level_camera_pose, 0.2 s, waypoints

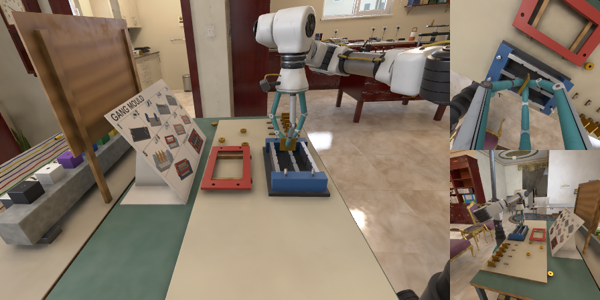R 164 294 581, 1 100 -2, 10 2 99, 1, tips 0 -10 199, 3 4 199, -5 4 198. Base. Camera 417, -3 47 88, 100 6 0
R541574395501600498510502599001t500500500i500500500m500500500 B500500500

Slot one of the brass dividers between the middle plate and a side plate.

R539578390500600497510503599013t500517494i483487491m517489492
